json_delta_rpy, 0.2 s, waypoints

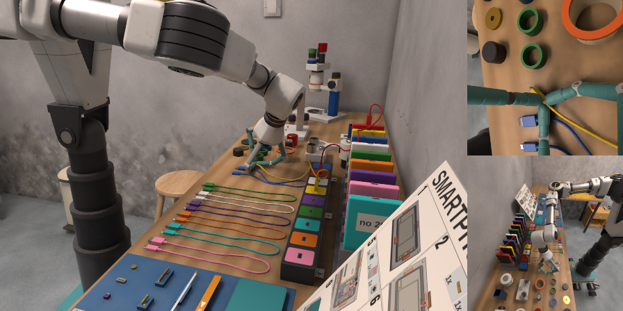R 425 192 -9, -34 37 -87, 59 -64 -50, 4, tips 0 -10 165, 7 3 167, -8 2 167. Base. Camera 611 -766 409, -23 90 -36, 97 25 -1

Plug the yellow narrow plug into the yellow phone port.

{"arm": {"position": {"x": -0.1, "y": 0.0, "z": 13.8}, "rotation": {"roll": 0.1, "pitch": 0.0, "yaw": 0.0}, "grip": 0.00, "thumb": {"thumb_x": 0.0, "thumb_y": 1.4, "thumb_z": 0.0}, "index": {"index_x": -5.7, "index_y": -1.4, "index_z": -2.8}, "middle": {"middle_x": 7.0, "middle_y": -1.9, "middle_z": -3.0}}}
